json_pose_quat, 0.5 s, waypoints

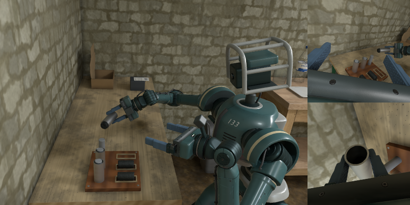R 549 -305 166, 88 -6 -47, -46 17 -87, 41. L 449 197 357, 68 -73 -7, -73 -68 -3, 110. Base. Camera 664 903 780, -23 -89 -40, -97 23 6
{"right": {"position": [0.549, -0.305, 0.166], "rotation": [0.375, -0.542, 0.665, -0.352], "gripper": 0.041}, "left": {"position": [0.449, 0.197, 0.357], "rotation": [0.262, 0.667, -0.300, 0.630], "gripper": 0.110}, "base": [0.000, 0.000, 0.000]}

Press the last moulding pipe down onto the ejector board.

{"right": {"position": [0.533, -0.299, 0.164], "rotation": [0.371, -0.538, 0.671, -0.351], "gripper": 0.031}}
